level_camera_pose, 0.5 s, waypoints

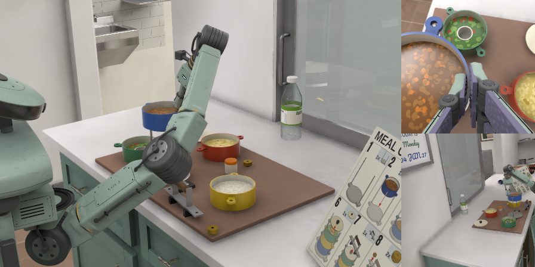R -80 549 1701, -41 82 41, 70 -1 71, 3. Base. Camera 1819, -1 36 93, 100 3 0
R480637675459582541570499571003 B500500500

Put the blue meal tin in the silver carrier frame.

R480661675458582540570501572000
